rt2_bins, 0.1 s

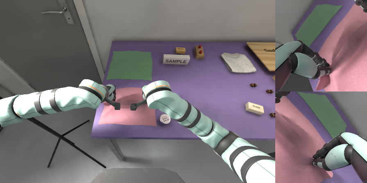R 454 -37 36, 0 0 -100, 99 13 0, 0, tips 12 32 105, 18 42 105, 3 43 106. L 457 112 37, 0 0 -100, -99 15 0, 0, tips 13 -32 105, 19 -41 105, 7 -41 105. Base. Head 0 45. Camera 152 1 516, 59 0 -81, 0 -100 0

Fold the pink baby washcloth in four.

0 132 128 137 128 128 128 255 128 128 128 128 128 128 128 128 128 132 128 137 129 128 128 255 128 128 128 128 128 128 128 128 128 128 128 128 128 128
